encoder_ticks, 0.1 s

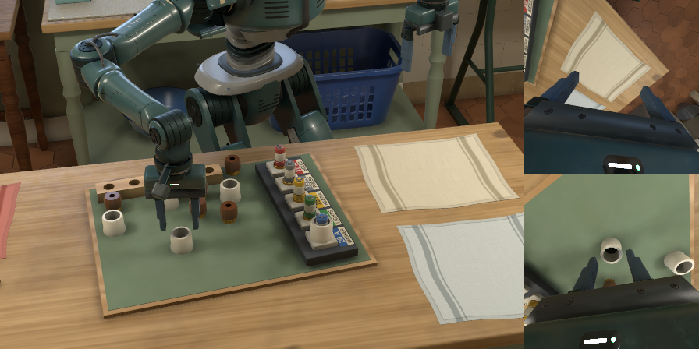R joints 61 76 -63 81 -97 88 37, 435 -528 892, 0 0 -100, -56 -83 0, 51. L joints 108 23 -91 87 -74 97 -116, 475 75 1072, 0 0 -100, 0 100 0, 110. Torso joints 372. Base. Camera 1544 -1116 1849, -67 48 -56, 59 81 -2
2745,2913,1335,2968,949,3054,2474,51,3276,2315,1016,3035,1208,3154,731,110,372,0,0,2048

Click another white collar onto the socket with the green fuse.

2729,2911,1330,2965,948,3033,2474,51,3276,2314,1016,3034,1208,3154,731,110,372,0,0,2048
